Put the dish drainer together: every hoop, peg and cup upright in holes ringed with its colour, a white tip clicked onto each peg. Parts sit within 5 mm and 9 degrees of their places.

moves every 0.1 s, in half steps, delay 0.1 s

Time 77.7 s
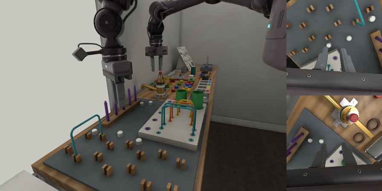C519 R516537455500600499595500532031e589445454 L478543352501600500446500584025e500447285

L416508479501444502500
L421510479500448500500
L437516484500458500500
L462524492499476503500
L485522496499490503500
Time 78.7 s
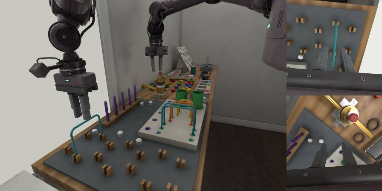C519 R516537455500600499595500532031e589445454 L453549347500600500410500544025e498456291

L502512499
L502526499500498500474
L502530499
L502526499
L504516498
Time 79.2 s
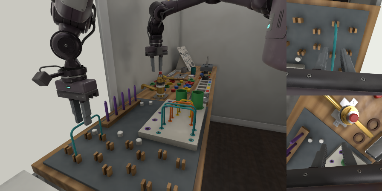C519 R516537455500600499595500532031e589445454 L453554347500600500410500543024e497458292

hold
hold
hold
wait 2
L502482499
L504460498e504478505
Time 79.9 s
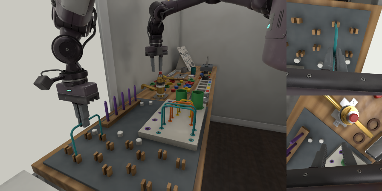C519 R516537455500600499595500532031e589445454 L453556347500600500410500543004e497459292

L506438499500502500500e509464500
L513428498500508500500
L536440500500522500500
L558462505500536500500
L575486508500548500500
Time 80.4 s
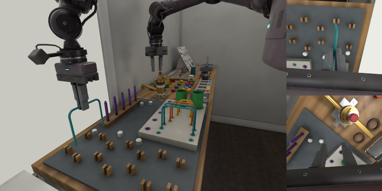C519 R516537455500600499595500532031e589445454 L456541347500600500414499551004e499450289

L584500508499556498500
L588506508499558498500
L589504510500558500500e505486493
L589506510500558500500e505486497
L588506508500558500500e504490503
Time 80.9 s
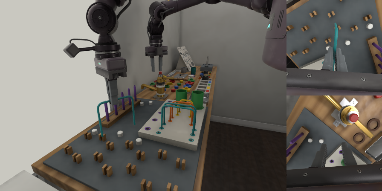C519 R516537455500600499595500532031e589445454 L479540350500600500451500587004e501446283

L588506508501558497500e503492505
L588504508501558497500
L588504508500558500500
L587506509500558500500
L585508510500556500500
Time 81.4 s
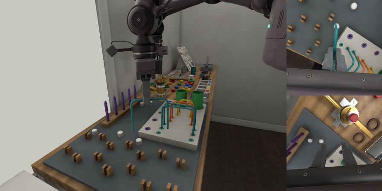C519 R516537455500600499595500532031e588445454 L503542353500600500505500600004e502443284

L580512508500550500500
L557522503500536500500e500500531
L530528501501520497500
L512518501
hold
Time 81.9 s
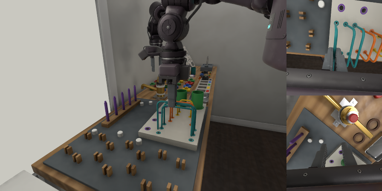C519 R517537455500600499595500532031e588445454 L520547355500600500543500590004e502443291

L501498497501500502500
hold
hold
L500504500
L500508500
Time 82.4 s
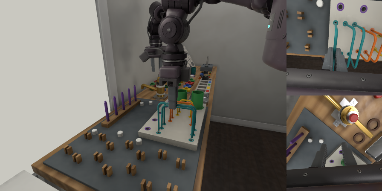C519 R517537455500600499595500532031e588445454 L521548355500600500544500590004e502443292

L500510500
L501510497
L501512497
L501514497
L501516497
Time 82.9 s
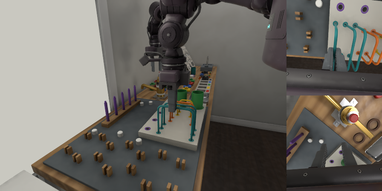C519 R516537455500600499595500532031e588445454 L520551355500600501544500590004e501445293

L501516497
L502510499
hold
hold
L501500497502500499510
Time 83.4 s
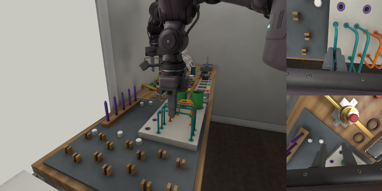C519 R516537455500600499595500532031e588445454 L520554355500600500544500590004e500447294

L501500497502500499508
L501500497500500500500
hold
L502498499
hold
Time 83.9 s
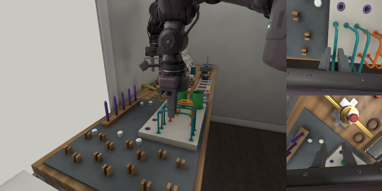C519 R516537455500600499595500532031e588445454 L520554355500600501544499590014e500447294

L502496499
L501480497
L501460497500500500520
L495442503500496500500
L484436508500490500500e514466487
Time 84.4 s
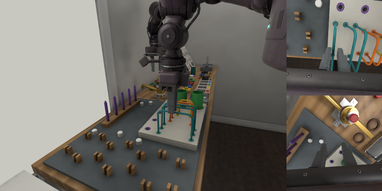C519 R516537455500600499595500532031e588445454 L520550355500600501544499590012e501445292

L460454519500480500500
L439478530500470500500
L429496537500466500500
L427504538500464500500
L426506536500462500500
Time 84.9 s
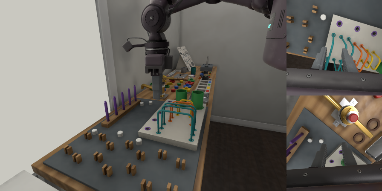C519 R516537455500600499595500532031e588445454 L507540362500600501524499597032e503441293

L426504536500462500500e499514543
L429506537500464500500e500514549
L429506537501464502500
L427506538501464502500
L425506537500464500500
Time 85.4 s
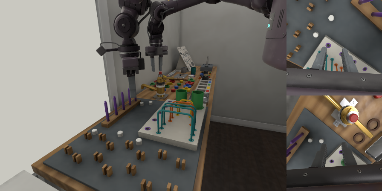C519 R516537455500600499595500532031e588445454 L487542373501600500488500599032e502446304

L426504536500464500500
L426506536499462503500
L428510535499464503500
L434514533501468502500
L455518522501476502500
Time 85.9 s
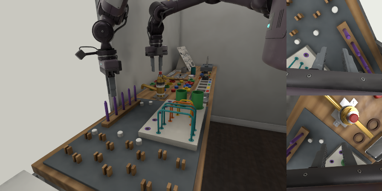C519 R516537455500600499595500532031e589445454 L466545384501600499454501589032e505455322

L477522511501486502500
L492516502
hold
hold
hold
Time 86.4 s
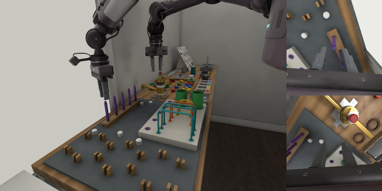C519 R516537455500600499595500532031e589445454 L459549388500600500444500583032e509463332

hold
hold
L504500494
L505500491
hold
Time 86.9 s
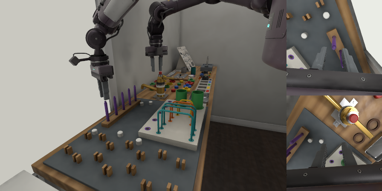C519 R516537455500600499595500532031e589445454 L459549388500600500444500583032e509463332

hold
hold
L505510496
L504524494
L504532494
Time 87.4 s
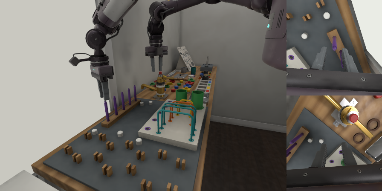C519 R517537455500600499595500532031e589445454 L459550387500600500444500583032e508463331

L505534496500500500467
L503532496
L505528496
L504514494
L504504494
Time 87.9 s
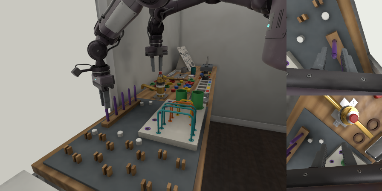C519 R516537455500600499595500532031e589445454 L459559388500600499444501583023e509469333

hold
hold
hold
hold
L504482494
L504462494
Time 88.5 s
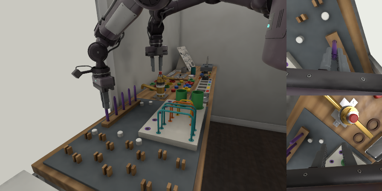C519 R516537455500600499595500532031e589445454 L459559388500600500444501583011e509469333

L509444491
L518436487
L541450475e482452453
L565470464e475454430
L584488457
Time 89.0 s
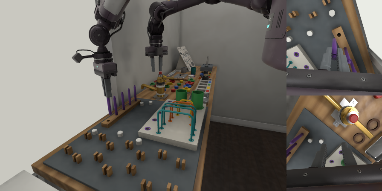C519 R517537455500600499595500532031e589445454 L465546385500600500444500583011e505458325

L595500453
L600506453
L598508454
L593512454e491500455
L584516459
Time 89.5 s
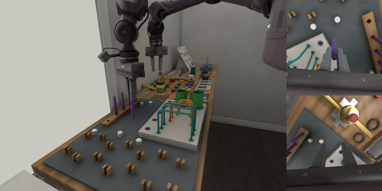C519 R517537455500600499595500532031e589445454 L490546372500600500444500583011e499453304

L557524472
L531528485
L512518492
L505506496
hold
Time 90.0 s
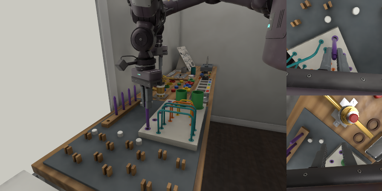C519 R516537455500600499595500532031e588445454 L501552367500600500444500583011e498455299

hold
hold
hold
L500498500
L498498501
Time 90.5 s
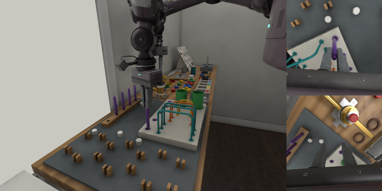C519 R516537455500600499595500532031e588445454 L501552367500600500444500583011e498455299

hold
hold
hold
L501502497
L501506497
L501510497
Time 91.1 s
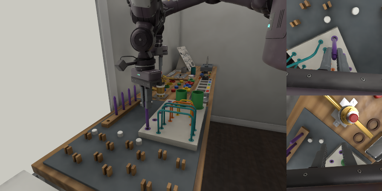C519 R517537455500600499595500532031e588445454 L500552368500600500444500583011e498455299

L502512499
L502512499
L501514497
L501516497
L501516497
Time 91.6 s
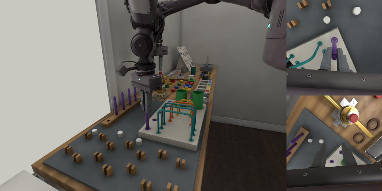C519 R516537455500600499595500532031e588445454 L500556368500600500444501583011e498457300

L501510497
hold
hold
L502498499501500502513
hold
hold
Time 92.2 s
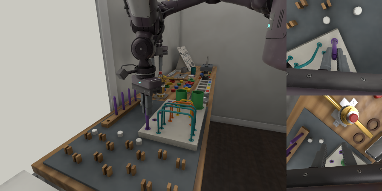C519 R516537455500600499595500532031e588445454 L500558368500600500444500583011e498459300

hold
hold
hold
L501496497
L501482497
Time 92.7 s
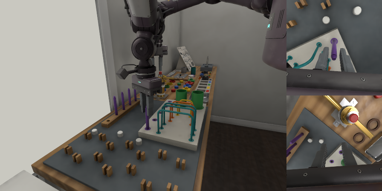C519 R516537455500600499595500532031e588445454 L500558368499600500444500583024e498459300

L501464497500500500508
L499440498e506466490
L497424504502496499500e513448496
L485434514502488499500e515450508
L471456528504480498500e511474522
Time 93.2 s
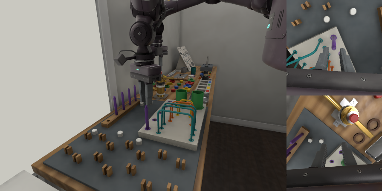C519 R516537455500600499595500532031e589445454 L500546368500600501443499582027e499451298

L458480541505472497500
L450498547505468497500
L448508548505466497500
L449508550506466499500
L450506549506466499500
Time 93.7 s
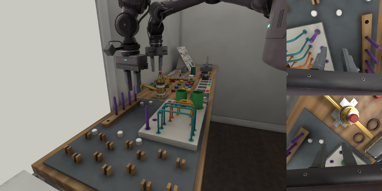C519 R516537455500600499595500532031e588445454 L488541380501600505423498564032e501450306

L450506547507466496500
L448506548507466496500
L448506548507466496500
L450510547505468496500
L454516543505470496500
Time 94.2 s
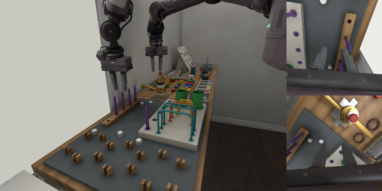C519 R516537455500600499595500532031e589445454 L473543394502599511407498536032e503458320

L470522530504478498500
L484524512503488501500
L494514501
hold
hold
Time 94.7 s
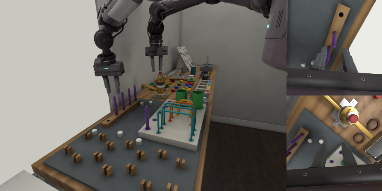C519 R517537455500600499595500532031e589445454 L465549402503599513402500519032e509466333

hold
hold
hold
L505500493
hold
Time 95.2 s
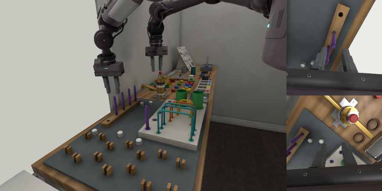C519 R516537455500600499595500532031e589445454 L465549402502599514402500519032e509466333

L505498491
hold
hold
hold
L505512496
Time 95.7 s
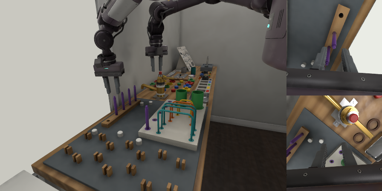C519 R516537455500600499595500532031e589445454 L465549401502599514402500519032e508465332

L505526496
L505532496
L505534496502498499468
L505532496
L505526496500500500500
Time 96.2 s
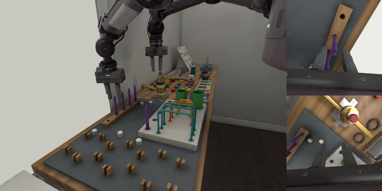C519 R516537455500600499595500532031e589445454 L465556402503599514402500519032e508469332

L505516496
hold
hold
hold
hold
hold
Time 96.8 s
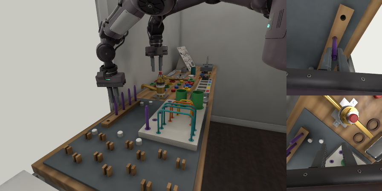C519 R517537455500600499595500532031e589445454 L465560402503599514402500519010e509472333

L504480494
L505462493
L509444491e496462491
L519436489500504500500e495456485
L540448478500514500500
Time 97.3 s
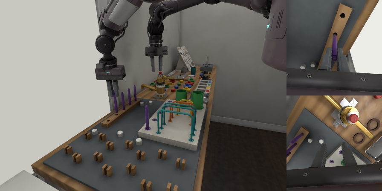C519 R516537455500600499595500532031e589445454 L466550401502599514402500519010e508466331

L565470468499522498500
L585490460499528498500
L597500457500534500500
L601506455500536500500e485490452
L601508457499534498500e490488458
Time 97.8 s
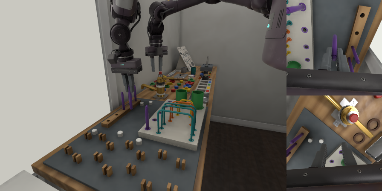C519 R516537455500600499595500532031e589445454 L487545392505599513410499543010e501459314

L598512459499534498500
L586516462500530500500
L558522474501520497500
L531526485501510497500
L513518494500504500500
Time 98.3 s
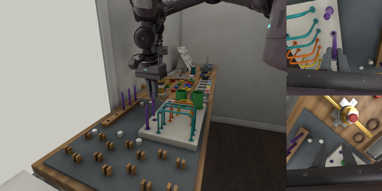C519 R517537455500600499595500532031e589445454 L508550384509599511424500565010e498458305

hold
hold
hold
hold
hold
L497498499
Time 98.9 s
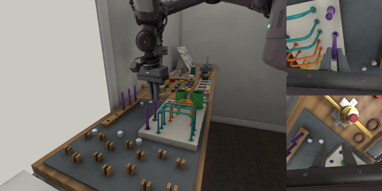C519 R517537455500600499595500532031e589445454 L509552384509599511424500565010e498459305

hold
hold
hold
L502504499
L502508499
